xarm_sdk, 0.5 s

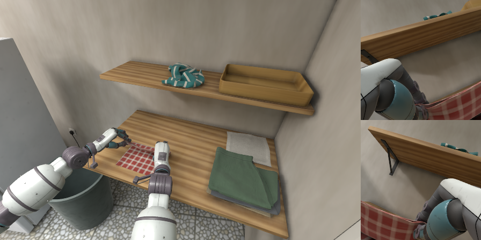R 810 -102 875, 68 34 -65, 67 8 74, 0, tips 21 48 155, 30 65 156, 5 62 154. L 812 99 876, 68 -36 -64, -66 9 -75, 0, tips 22 -46 154, 31 -64 155, 6 -61 154. Base. Camera 246 -393 1504, 78 26 -57, 33 -94 2
right.set_servo_cartesian([809.5, -102.2, 874.5, 131.2, -9.6, 108.0])
right.set_gripper_position(0)
right.move_thumb(21.4, 47.5, 154.6)
right.move_index(30.1, 65.0, 155.6)
right.move_middle(5.5, 62.4, 154.1)
left.set_servo_cartesian([812.1, 99.5, 876.1, -130.3, -10.1, -109.1])
left.set_gripper_position(0)
left.move_thumb(21.6, -46.1, 154.2)
left.move_index(30.6, -63.6, 155.2)
left.move_middle(6.2, -60.7, 154.0)
base.move(0.0, 0.0, 0.0)

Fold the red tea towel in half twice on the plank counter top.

right.set_servo_cartesian([780.5, -101.5, 845.3, 127.6, -8.4, 108.6])
right.set_gripper_position(2)
right.move_thumb(23.0, 70.0, 146.8)
right.move_index(28.9, 48.7, 149.5)
right.move_middle(6.0, 58.3, 152.0)
left.set_servo_cartesian([782.6, 99.7, 846.8, -126.8, -8.8, -109.8])
left.move_thumb(23.6, -67.8, 146.6)
left.move_index(29.1, -48.5, 149.5)
left.move_middle(6.8, -56.1, 152.0)
base.move(-0.1, 0.0, 0.0)
